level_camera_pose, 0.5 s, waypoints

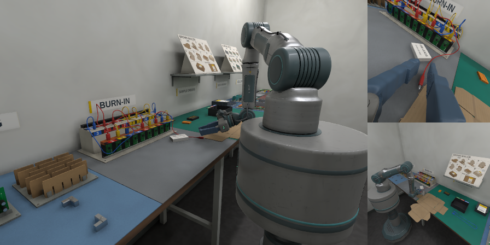R 95 327 1027, -91 36 19, 16 -13 98, 22. Base. Camera 1177, 0 27 96, 100 0 0
R524582507409536519516487598022 B500500500

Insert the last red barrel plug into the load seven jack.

R524586507412540526524491597022
